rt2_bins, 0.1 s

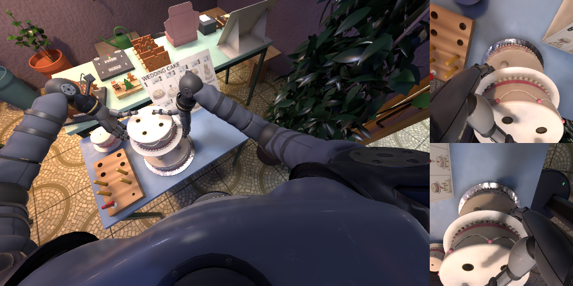R 487 76 266, 17 86 -48, -18 -45 -87, 96, tips 15 -28 114, 21 122 114, 4 122 116, -12 123 112, -29 118 91. L 517 205 267, -23 -85 -47, -4 -48 88, 96, tips 14 27 114, 21 -122 114, 4 -122 115, -13 -123 112, -29 -118 91. Base. Head -16 64. Camera 112 -15 769, 41 -12 -90, -28 -96 0

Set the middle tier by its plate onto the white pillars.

0 128 128 128 128 128 128 0 128 128 128 128 128 128 128 128 128 128 128 128 128 128 128 128 128 128 128 128 128 0 128 128 128 128 128 128 128 128 128 128 128 128 128 128 128 128 128 128 128 128
